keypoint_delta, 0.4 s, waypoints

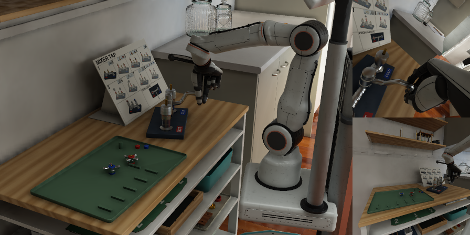R 111 734 1882, 1 100 0, 29 0 96, 5, tips 23 53 176, 35 89 179, 8 70 175, -14 61 79, -31 59 72. Base. Camera 857, 1 40 92, 100 -1 0

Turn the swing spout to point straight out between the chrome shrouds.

R499490501491501471508501528t499486501i498511499m501529503r500498505l500498505
